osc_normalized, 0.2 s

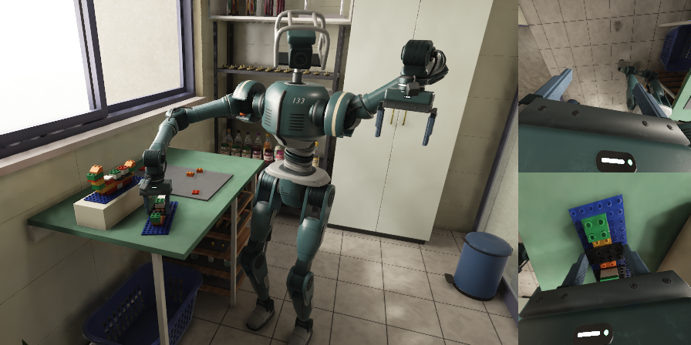R 532 -284 60, 0 0 -100, 63 -78 0, 62. L 331 480 450, 0 0 -100, 0 -100 0, 110. Base. Camera 1264 641 679, -78 -51 -37, -56 83 4

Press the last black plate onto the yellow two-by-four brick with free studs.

[0.005, -0.002, 0.050, -0.003, -0.004, -0.001, -0.34, 0.000, 0.000, 0.000, 0.000, 0.000, 0.000, -1.00, 0.000, 0.000, 0.000]
